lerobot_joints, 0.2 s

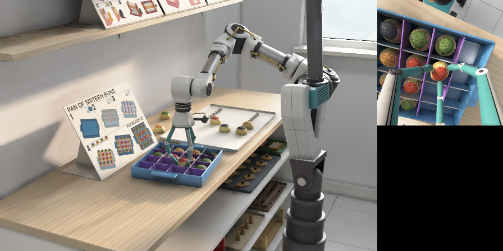R joints 120 -5 -106 106 111 -68 14, 418 207 50, 0 0 -100, 2 100 0, 41, tips 0 -26 199, 23 14 199, -23 14 199. Torso joints 287. Base. Camera -609 1709 821, 53 -79 -33, -83 -55 0
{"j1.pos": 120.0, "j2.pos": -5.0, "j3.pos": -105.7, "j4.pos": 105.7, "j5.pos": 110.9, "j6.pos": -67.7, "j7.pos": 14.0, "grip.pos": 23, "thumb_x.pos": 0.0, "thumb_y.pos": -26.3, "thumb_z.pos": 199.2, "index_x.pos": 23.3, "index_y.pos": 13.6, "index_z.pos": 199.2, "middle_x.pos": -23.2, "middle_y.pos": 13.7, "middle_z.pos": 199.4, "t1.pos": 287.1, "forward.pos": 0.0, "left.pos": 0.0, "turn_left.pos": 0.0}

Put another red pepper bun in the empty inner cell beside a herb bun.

{"j1.pos": 120.2, "j2.pos": -4.9, "j3.pos": -105.5, "j4.pos": 105.7, "j5.pos": 110.9, "j6.pos": -67.7, "j7.pos": 14.0, "grip.pos": 24, "thumb_x.pos": 0.0, "thumb_y.pos": -27.1, "thumb_z.pos": 199.2, "index_x.pos": 23.9, "index_y.pos": 13.3, "index_z.pos": 198.8, "middle_x.pos": -24.2, "middle_y.pos": 14.7, "middle_z.pos": 199.4, "t1.pos": 287.1, "forward.pos": 0.0, "left.pos": 0.1, "turn_left.pos": 0.0}
